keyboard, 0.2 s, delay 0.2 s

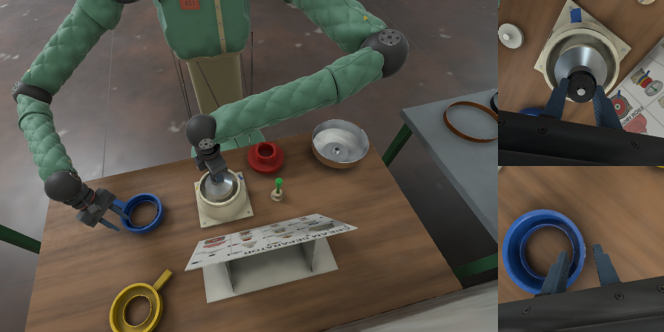R -460 822 322, 41 89 -18, -39 0 -92, 35. L -135 717 435, 1 100 0, 56 0 -83, 35. Camera 895, -3 84 54, 100 4 0

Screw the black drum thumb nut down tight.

L> z15
